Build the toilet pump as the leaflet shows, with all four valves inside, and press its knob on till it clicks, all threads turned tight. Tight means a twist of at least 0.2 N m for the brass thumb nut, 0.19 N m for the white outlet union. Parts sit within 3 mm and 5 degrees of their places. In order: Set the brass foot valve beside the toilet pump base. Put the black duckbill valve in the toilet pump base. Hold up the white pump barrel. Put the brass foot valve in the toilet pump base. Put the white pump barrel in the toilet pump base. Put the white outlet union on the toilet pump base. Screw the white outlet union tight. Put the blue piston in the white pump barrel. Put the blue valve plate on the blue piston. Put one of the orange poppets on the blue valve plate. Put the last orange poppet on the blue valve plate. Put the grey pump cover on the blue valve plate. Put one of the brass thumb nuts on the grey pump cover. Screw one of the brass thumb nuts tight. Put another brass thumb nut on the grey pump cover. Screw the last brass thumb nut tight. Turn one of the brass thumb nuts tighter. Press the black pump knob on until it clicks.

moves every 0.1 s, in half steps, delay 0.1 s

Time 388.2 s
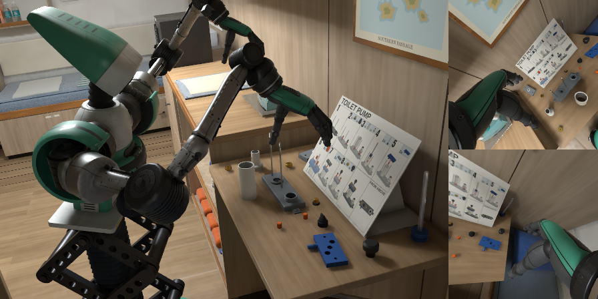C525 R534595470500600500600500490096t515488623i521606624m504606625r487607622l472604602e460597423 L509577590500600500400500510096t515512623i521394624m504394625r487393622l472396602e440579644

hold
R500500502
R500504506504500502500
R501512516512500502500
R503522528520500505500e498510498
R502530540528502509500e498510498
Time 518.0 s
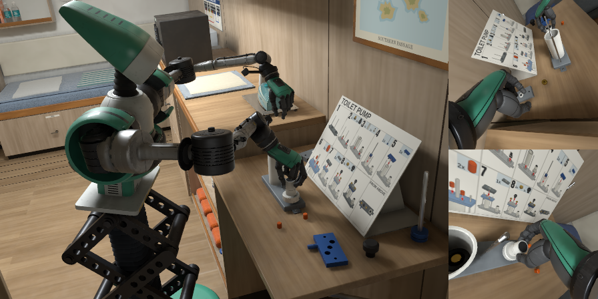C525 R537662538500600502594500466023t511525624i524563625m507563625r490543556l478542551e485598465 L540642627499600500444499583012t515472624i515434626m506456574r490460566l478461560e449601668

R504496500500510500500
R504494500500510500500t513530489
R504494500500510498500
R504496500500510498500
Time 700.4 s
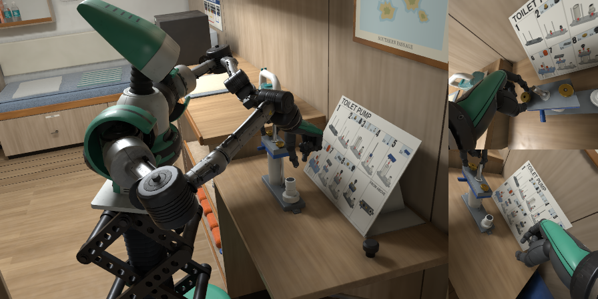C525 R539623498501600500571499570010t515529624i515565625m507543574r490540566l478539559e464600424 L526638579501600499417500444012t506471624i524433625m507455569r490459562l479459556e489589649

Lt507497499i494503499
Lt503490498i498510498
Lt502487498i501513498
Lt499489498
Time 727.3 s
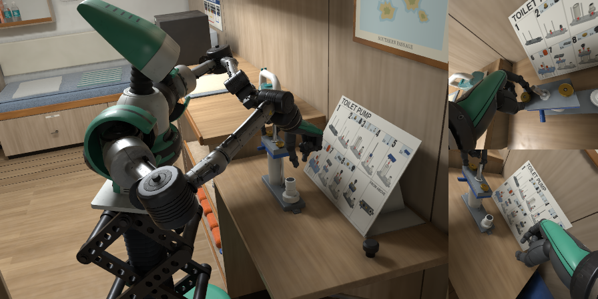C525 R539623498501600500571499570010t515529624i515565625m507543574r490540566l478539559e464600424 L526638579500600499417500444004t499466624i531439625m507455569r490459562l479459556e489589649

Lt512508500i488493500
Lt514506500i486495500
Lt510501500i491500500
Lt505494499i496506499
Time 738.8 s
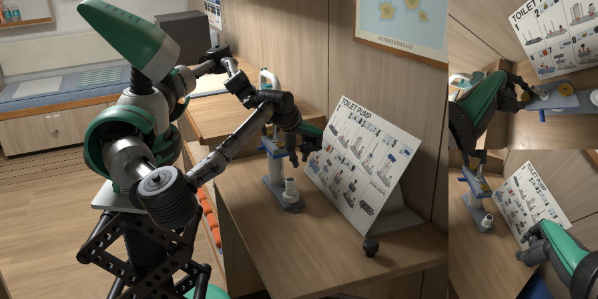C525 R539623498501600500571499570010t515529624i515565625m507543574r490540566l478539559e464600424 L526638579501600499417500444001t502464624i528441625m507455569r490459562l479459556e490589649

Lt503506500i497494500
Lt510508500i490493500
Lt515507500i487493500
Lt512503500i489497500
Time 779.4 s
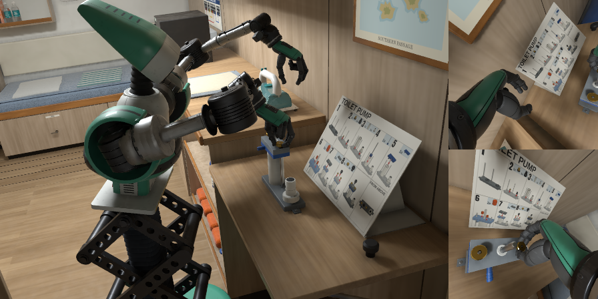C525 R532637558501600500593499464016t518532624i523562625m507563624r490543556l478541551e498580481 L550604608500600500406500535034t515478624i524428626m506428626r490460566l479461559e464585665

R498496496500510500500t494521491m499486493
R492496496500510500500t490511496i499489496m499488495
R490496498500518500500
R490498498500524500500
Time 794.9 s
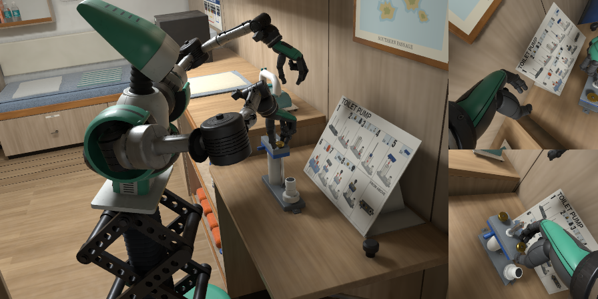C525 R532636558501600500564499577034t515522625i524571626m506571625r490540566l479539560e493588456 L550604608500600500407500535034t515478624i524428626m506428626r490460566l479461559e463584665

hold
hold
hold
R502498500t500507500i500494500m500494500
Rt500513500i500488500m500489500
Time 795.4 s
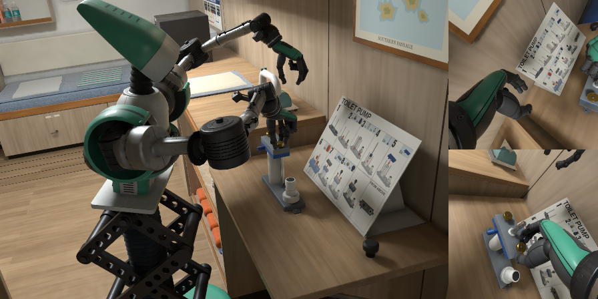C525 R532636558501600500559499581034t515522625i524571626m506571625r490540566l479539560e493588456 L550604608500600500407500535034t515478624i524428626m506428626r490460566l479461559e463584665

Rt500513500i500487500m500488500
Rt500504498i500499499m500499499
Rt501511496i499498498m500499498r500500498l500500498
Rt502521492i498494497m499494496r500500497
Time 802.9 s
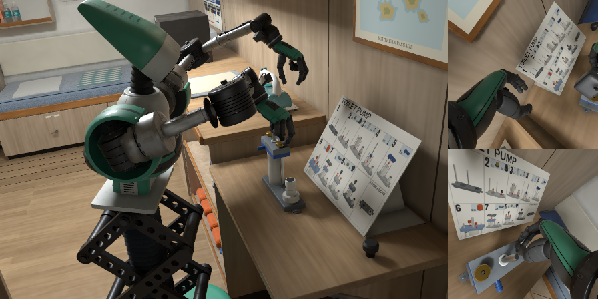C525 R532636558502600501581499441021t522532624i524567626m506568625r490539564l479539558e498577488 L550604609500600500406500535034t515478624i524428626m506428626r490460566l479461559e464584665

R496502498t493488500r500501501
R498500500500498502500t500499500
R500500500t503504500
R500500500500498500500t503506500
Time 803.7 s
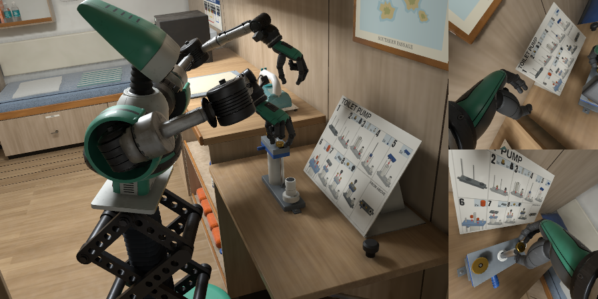C525 R532636558501600500588499453033t515523625i524570625m506571625r490540566l479539560e498577483 L550604608500600500407500535034t515478624i524428626m506428626r490460566l479461559e464584665

R498502500500398500500
R498502498500388500500
R498500498500386500500
R500500500500388502500e480532415
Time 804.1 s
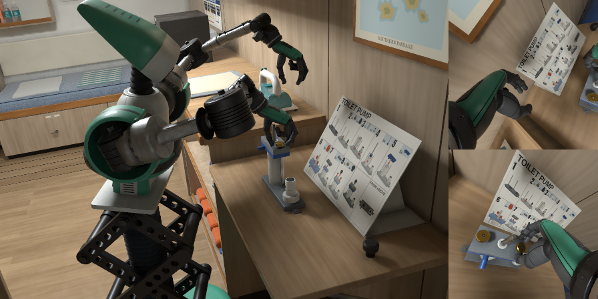C525 R532636558501600500598499521033t515523625i524570625m506571625r490540566l479539560e495581465 L550604608500600500407500535034t515478624i524428626m506428626r490460566l479461559e464584665

R500500502500396502500
R500500502502416500500
R500500500502440500500
R500500500502468500500
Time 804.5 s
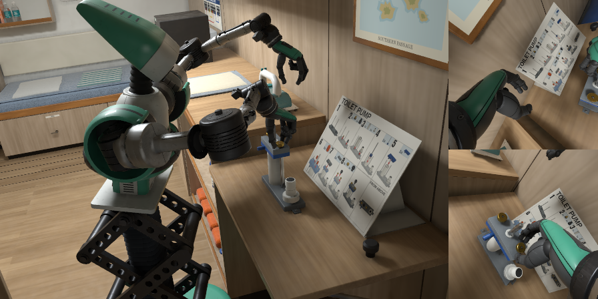C525 R532636558502600500565499576033t515523625i524570625m506571625r490540566l479539560e493587456 L550604608500600500407500535034t515478624i524428626m506428626r490460566l479461559e463584665

hold
hold
R498500496t500502500i500498500m500498500
Rt500508500i500493500m500493500
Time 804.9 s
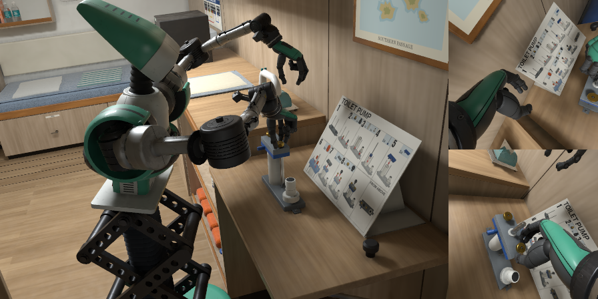C525 R532636558502600500558499582033t515523625i524570625m506571625r490540566l479539560e493588456 L550604608500600500407500535034t515478624i524428626m506428626r490460566l479461559e463584665

Rt500512500i500488500m500488500
R500500498t500512500i499489500m500488500
R500500498500502500500t501506498i499498499m500498499l500500499
Rt502515494i498495497m500495496r500500498l500500498
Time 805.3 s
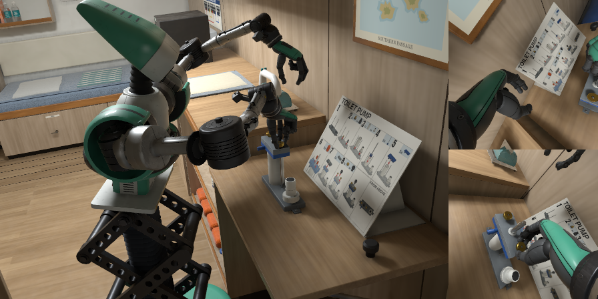C525 R532636557502600501558499582018t515530626i524562626m506563627r490540566l479539560e493588455 L550604608500600500406500535034t515478624i524428626m506428626r490460566l479461559e463584665

R498502498500502500500t503524490i498491496m499491494r500500497l501500497
R500500500500502500500t502524491i498489496m499489495
Ri498487496m500488495r500500497l501501497
R500498500500504500500m500488495r500500497
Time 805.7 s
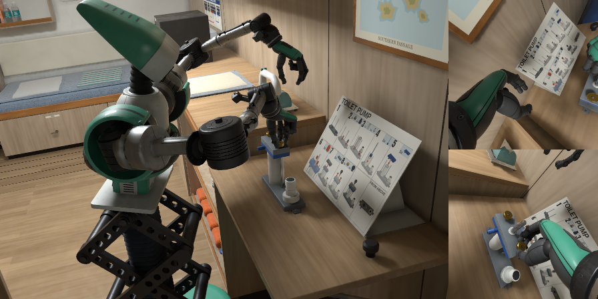C525 R531637557501600500559499581016t515532624i524563625m505564625r490540563l479539557e493588455 L550604608500600500407500535034t515478624i524428626m506428626r490460566l479461559e463584665

R500498500500510500500i498488496l500500498
R500498500500516500500r500500497l500500498
R500498500500520500500e500486504
R500498500500520500500t504523491r500501497l500501498
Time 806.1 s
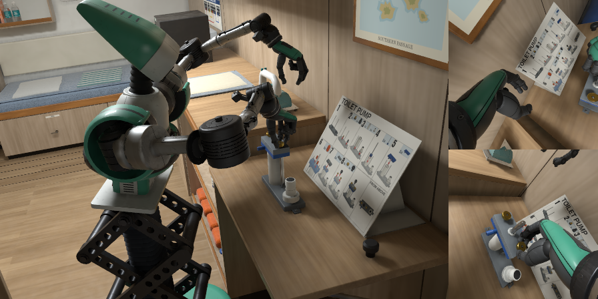C525 R531636557501600500565499576016t514532624i524562625m506564625r491540560l479540554e493587456 L550604608500600500407500535034t515478624i524428626m506428626r490460566l479461559e463584665

R502498500500520500500
R502498498500522500500
R500498498500522500500r499501499l500501499
R500498498500520500500
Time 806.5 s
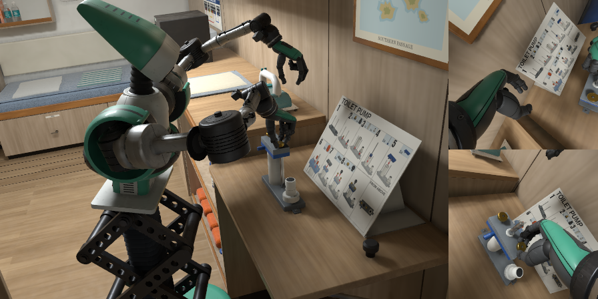C525 R531637558501600501575499566016t512532624i524562625m506564625r491541558l479540552e493585457 L550604608500600500406500535034t515478624i524428626m506428626r490460566l479461559e463584665

R502498498500516500500
R502498498500512500500t508523492m500487495r500501499l500501499
R502498498500510500500
R502498498500508500500t510524492r500501499
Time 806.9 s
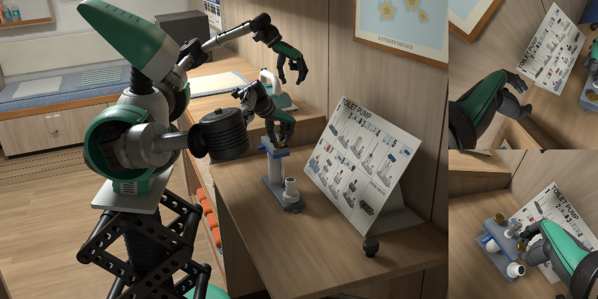C525 R531637558501600501581499559016t511532624i524561625m507564625r490542557l478542551e494584458 L550604608500600500406500535034t515478624i524428626m506428626r490460566l479461559e463584665

R502498498500508500500
R500498498498508500500
R500498498498508500500e500488506
R502498498500508500500t511524491m498486494
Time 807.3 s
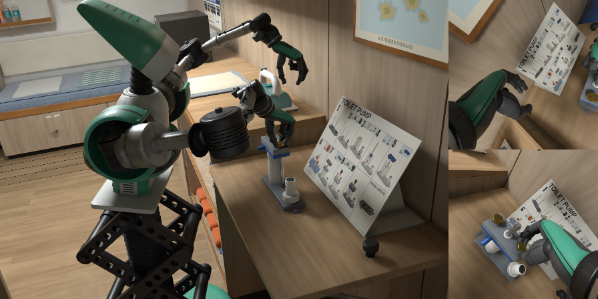C525 R531636558501600500584499555016t511532624i524561625m507565625r490543556l478542551e494583459 L550604608500600500407500535034t515478624i524428626m506428626r490460566l479461559e463584665

R502498498500508500500
R500500498500498500500
Rt513524490
hold
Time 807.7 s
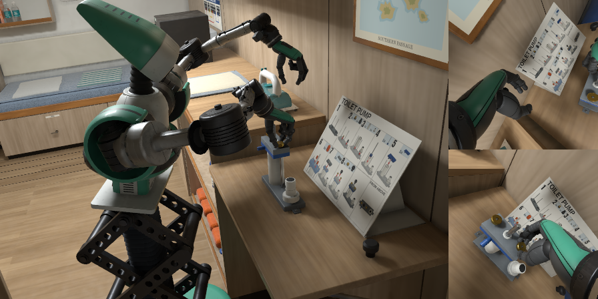C525 R531637558501600500584499554016t511532624i524561625m505564625r490543556l478542551e494583459 L550604608500600500407500535034t515478624i524428626m506428626r490460566l479461559e463584665

R498498500
R498498500500502500500
hold
R500500500500506500500t502522492i497488496
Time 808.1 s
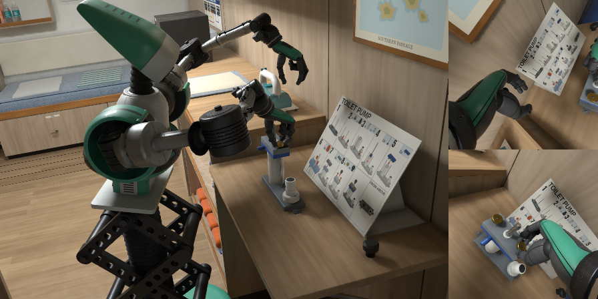C525 R531636558501600501584499554015t520533623i524562625m505564625r490543556l478542551e494583459 L550604608500600500407500535034t515478624i524428626m506428626r490460566l479461559e463584665

R500498500500508500500
R500498500500510500500t500521492
R500498498500510500500
R500500498500510500500
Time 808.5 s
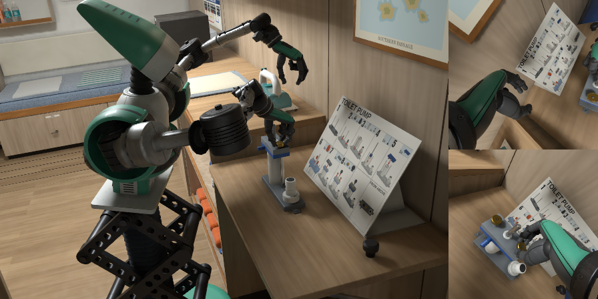C525 R531636558501600501586499551015t518533624i524561625m505564625r490543556l478542551e494583460 L550604608500600500406500535034t515478624i524428626m506428626r490460566l479461559e463584665

R500500498500508500500
R500498498500508500500
R500498498500510500500
R502498498500510500500
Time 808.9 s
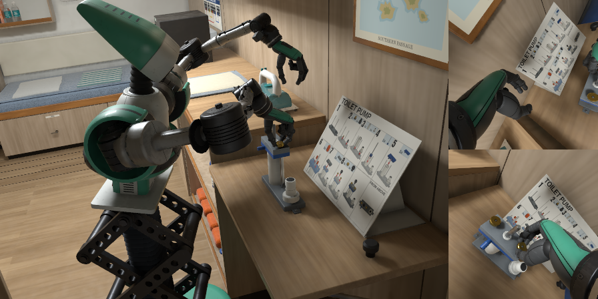C525 R531636558501600501589499545015t517533624i524561625m505564625r490543556l478542551e494582461 L550604608500600500406500535034t515478624i524428626m506428626r490460566l479461559e463584665

R502498498500510500500t502522492i498490496
R500498496500510500500
R500498496500510500500
R502498496498510500500
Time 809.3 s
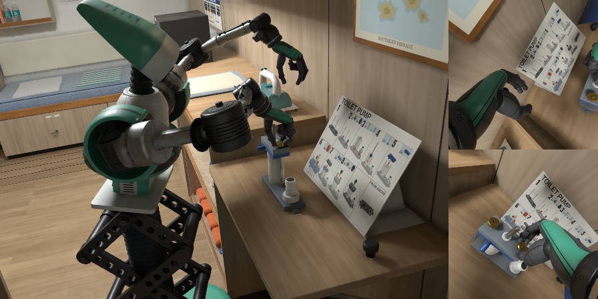C525 R531636558501600501592499540015t516533624i524560625m505565625r490543556l478542551e495582462 L550604608500600500406500535034t515478624i524428626m506428626r490460566l479461559e463584665

R502498496498510500500
hold
Rt502522492i497491497
hold
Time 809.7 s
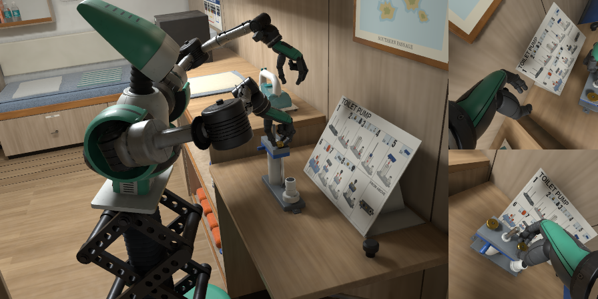C525 R531636558501600500594499535015t515533624i524560625m505565625r490543556l478542551e495582464 L550604609500600500406500535034t515478624i524428626m506428626r490460566l479461559e463584665

hold
R500498498500502500500t501516495i498494498m501489496 L490502492500508500500t500502500i500498500m500498500
R500498500500504500500t501505499i500498499m500497499 L481508485500516500500
R498498502500502500500t501500500i500501500m500501500 L477518477500526500500
Rt501499500i500502500 L477528471500532500500
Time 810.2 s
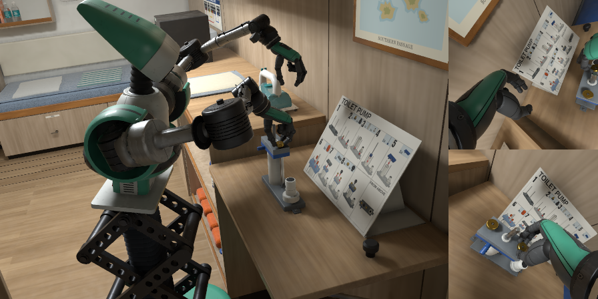C525 R531636558501600500594499534017t514531624i525561625m505566626r490543556l478542551e495581464 L547606606500600500410500544038t515479624i524427626m506427626r490460566l479461559e462586666

R500498500t501498500i500502500m500501500 L482536463500538500500
R500494500t501498500i500502500m500502500 L486538455500542500500
R500480500t500493500i500507500m500506499r500499502l500499501 L490536447500542500500
R500466496t500488500i500513500m500511499r500499504l501498503 L493532444500542500500
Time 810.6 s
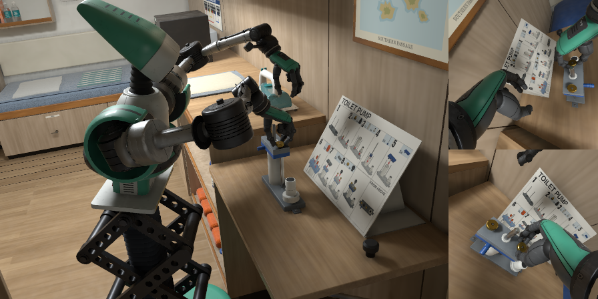C525 R531635558501600500594499534024t515528624i524565625m505569626r490542556l478542551e495581464 L544613597500600501426499567038t515480624i524427626m506426626r490460566l479461559e464587665

R503464478500496500500t500484500i500517501m501515500l501498506e487482477 L493528440500542500500
R506474456500492500500t500486500i499514500r500499506l500499504 L495526438498540500500
R509496428500488500500i499508500m501505500 L495524436498540500500
R512516406500486500500r500499505l500500502 L495522434500542500500e541482474
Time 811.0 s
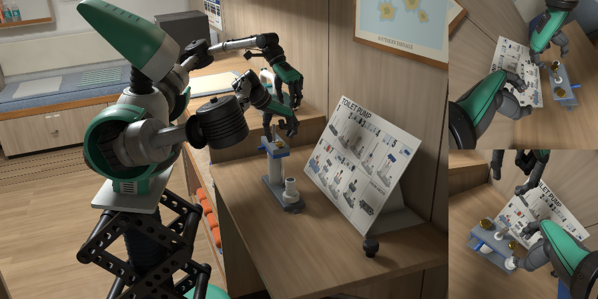C525 R532630551501600500592499539056t515512624i524582625m506584626r490541563l478540556e491580456 L543619585500600501448499586038t515480624i524427626m506426626r490460566l479461559e471584662

R513528394500484500500r500500502 L495518434500542500500e543480470
R513528392500480500500r500500502 L493516436500540500500e544482468
R511522392500478500500l500500501 L491516438498540500500
R511518392500474502500l500500501 L489516441498542500500
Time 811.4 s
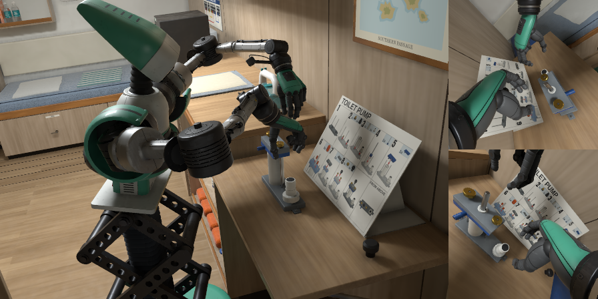C525 R535635529502600500586498550058t515510624i524583625m506583625r490540565l478540558e480586438 L542623572500600501475499597038t515480624i524427626m506426626r490460566l479461559e480581655

R511516392500472502500 L487516445500542500500
R513514392500470500500 L486516447500542500500
R513516402500474500500e438518455 L484518453500540500500
R512516416500480500500l501499501 L482522459500540500500
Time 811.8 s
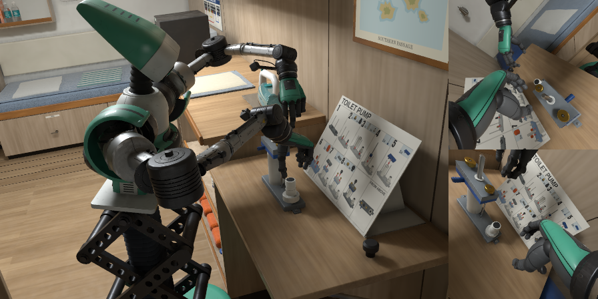C525 R538638508502600501575499566058t515510624i524583625m506583625r490540566l478540559e466592425 L539626561500600501504499600038t515480624i524427626m506426626r490460566l479461559e489581648

R507510440500488500500 L477522469500540500500e527506473
R504506460 L477524477498540500500e523508477
R501502478 L479522487498538500500e517506483
R500502490 L480520495500532502500
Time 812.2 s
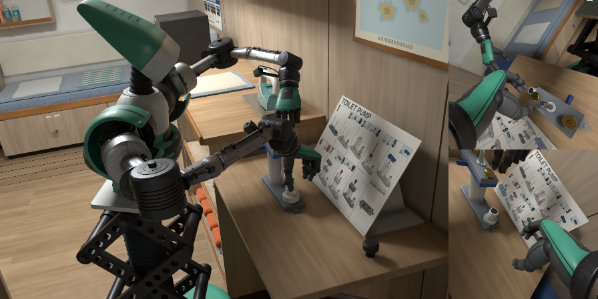C525 R539640499502600501572498570058t515510624i524583625m506583625r490540566l479539559e461594422 L535631556500600501528499596038t515480624i524426626m506426626r490460566l479461559e493582644

L486512499500524500500
L490508502500516500500
R500500500500498500500 L496502502500508500500
hold
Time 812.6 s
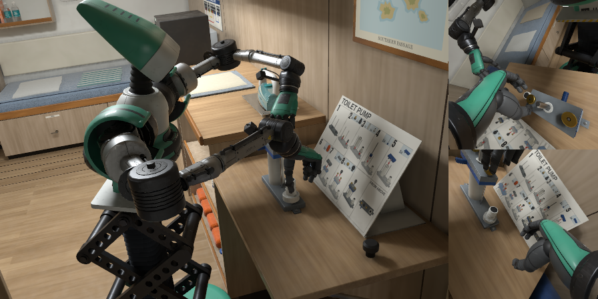C525 R539640498502600501571498570058t515510624i524583625m506583625r490540566l479539559e460594422 L533633556500600501543499590038t515480624i524426626m506426626r490460566l479461559e495584642

L498500500
R500498500 L498500500500500500500
hold
hold
hold
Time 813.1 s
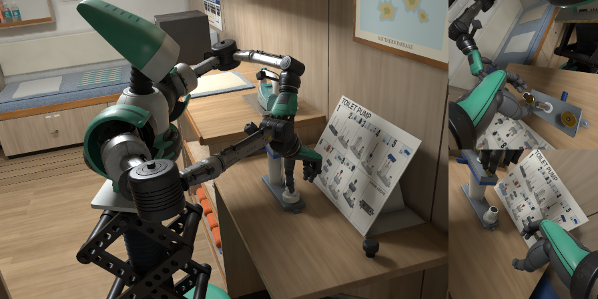C525 R539640498502600501571498570058t515510624i524583625m506583625r490540566l479539559e461594422 L532633556500600501543499590038t515480624i524426626m506426626r490460566l479461559e495584642

L498510502500502500500t500497500i500502500m500502500
L498520504t500492499i500504499m500504499r500500499l500500499
L498524504t500497500i500502500m500502500r499500500l500500501
L500518502t500501500r500500501
L500510500r500500501l500500501
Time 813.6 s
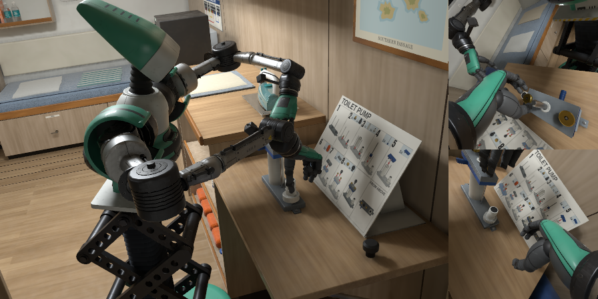C525 R539640498502600501571498570058t515510624i524583625m506583625r490540566l479539559e461594422 L532637557500600501544499590031t515475624i524429625m506429625r490460565l479461559e495586642

L500506500
hold
hold
hold
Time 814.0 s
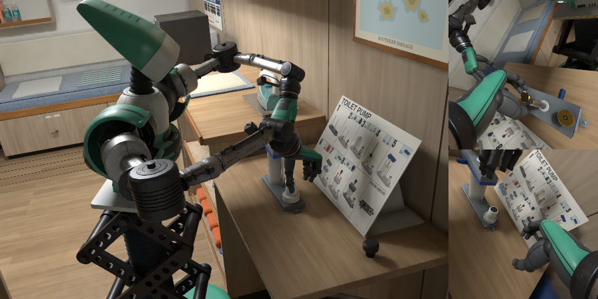C525 R539640498502600501571498570058t515510624i524583625m506583625r490540566l479539559e461594422 L532638557500600501544499590034t515478624i524429626m506429626r490460566l479461560e495586642

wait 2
Lt500494500i500506500m500506500
L500500498500502500500t500489500i500512500m500512500
Lt500488500i500513500m500513500
Lt500490500i500506500m500506500
Lt501494498i499503499m500503498
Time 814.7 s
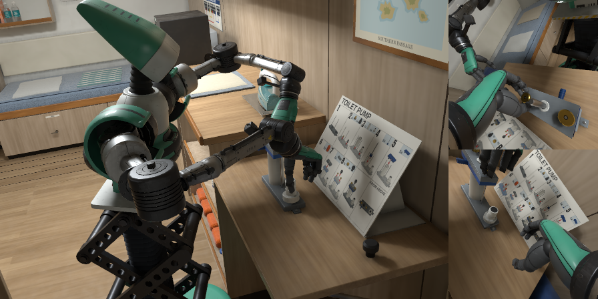C525 R539640498502600501571498570058t515510624i524583625m506583625r490540566l479539559e461594422 L532638557500600501545499589019t515472625i524438626m506438627r490460566l479461560e495586642

Lt502482493i498508496m499509495r500500497l500500498
L500500500500502500500t503471487i497514494m499514492l501500497
Lt504468486i497516493m499516492r500500497
Lt504468487i497516494r500500497l501499497
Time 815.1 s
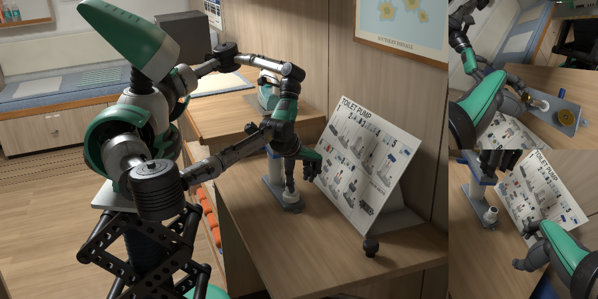C525 R539640498502600501571498570058t515510624i524583625m506583625r490540566l479539559e461594422 L532638557500600501546499589017t514470624i524439625m506438625r490460564l479461558e495586642

L498498500500502500500r500500497
L498498500500510500500r500500497l500500498
L500498500500516500500r500500497l500500498
L500498500500520500500
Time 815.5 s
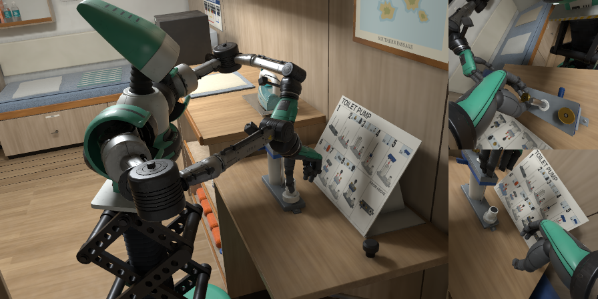C525 R539640498502600501571498570058t515510624i524583625m506583625r490540566l479539559e461594422 L532638557500600501550499587016t514470624i523439625m506439625r490460560l479460555e496586641

L498498500500522500500r500499497l500499498e511498484
L498498500500522500500
L498498500500520500500
L498498500500520500500r499499499l500499498
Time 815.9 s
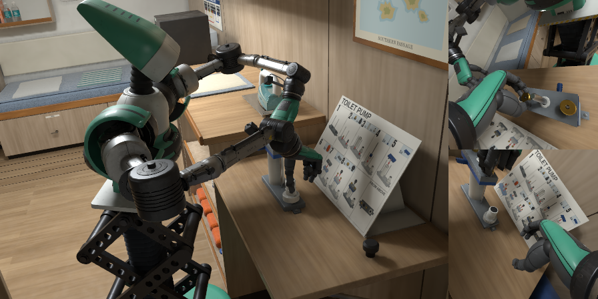C525 R539640498502600501571498570058t515510624i524583625m506583625r490540566l479539559e461594422 L532638557500600501563499578016t517470624i523439625m506440625r490459557l479460553e499587638

L498498500500522500500
L498498500500522500500t500469487m500514494r500499499
L498498502500522500500
L498498502500522500500t497469487i498517494m500513494r500499499e509492482
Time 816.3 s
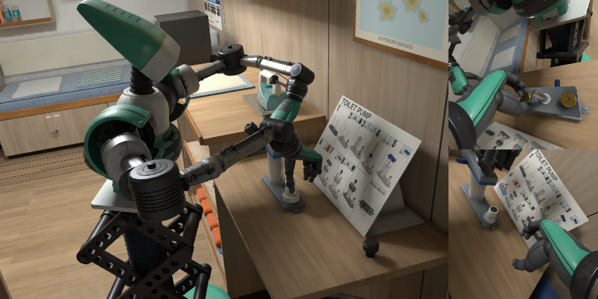C525 R539640498502600501571498570058t515510624i524583625m506583625r490540566l479539559e461594422 L532638557500600500572500569015t519470624i523438625m506440625r490458557l478459551e500587635

L496498502500522500500
L496498502500516500500
L496498502500512500500
L498498502500508500500t494469487i497516494m499512494r500499500
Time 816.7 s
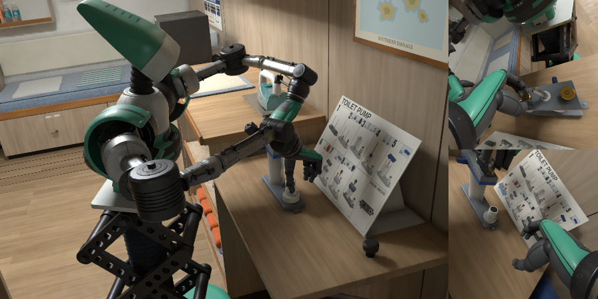C525 R539640498502600501571498570058t515510624i524583625m506583625r490540566l479539559e461594422 L532638556500600500581500559015t520470624i524439626m506441625r490458556l478459551e502586632

L498498504502508500500
L498498502502508500500
L498498502500508500500
L498498500500508500500t493470487m501513494
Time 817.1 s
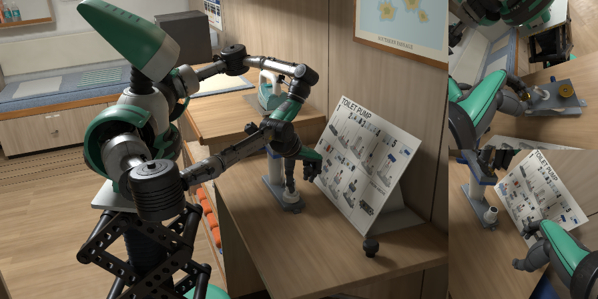C525 R539640498502600501571498570058t515510624i524583625m506583625r490540566l479539559e461594422 L532638557500600501583500556014t520469624i525439625m505441625r490457556l478459551e503587631

L498498500500508500500
L498498500500508500500
L498498502500508500500t491470487
L498498502500508500500
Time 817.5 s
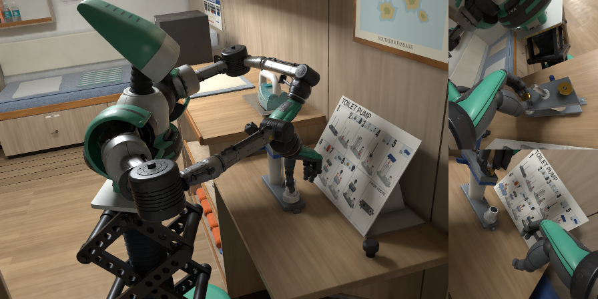C525 R539640498502600501571498570058t515510624i524583625m506583625r490540566l479539559e461594422 L532638557500600500586500552014t520469624i525439625m505440625r490457556l478459551e503587630

L498498502500510500500
L498498500500514498500
L498498500500498500500t490470486
hold
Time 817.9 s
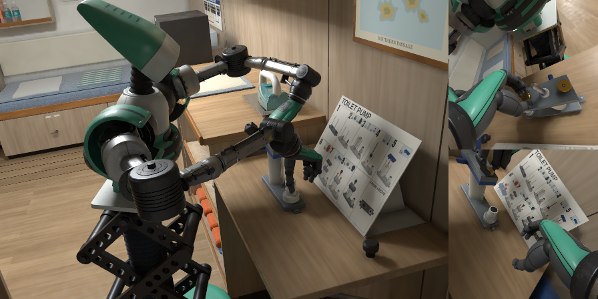C525 R539640498502600501571498570058t515510624i524583625m506583625r490540566l479539559e461594422 L532638557500600500588500548015t519469624i525439625m505440625r490457556l478459551e504587629

hold
Lt490470486i497515494
hold
R500500498 Lt496478492i497511496m500510495
